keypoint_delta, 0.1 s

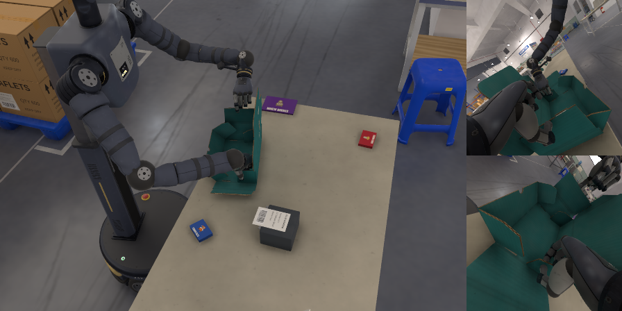R -43 1225 1106, 15 99 -2, 11 0 99, 0, tips 19 36 105, 19 50 107, 7 46 61, -10 43 56, -22 42 51. L -52 1101 1345, -5 90 -43, 12 43 90, 33, tips 16 -13 109, 15 -80 110, 6 -43 74, -10 -40 66, -22 -39 59. Base. Camera 1264, -5 71 70, 100 7 0

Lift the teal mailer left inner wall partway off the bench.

R499512499498500495499500504t502521487i504483488m500499502r500500500l501499501 L504491515500499498501504506t500499500i500500500m500500500r500500500l500500500
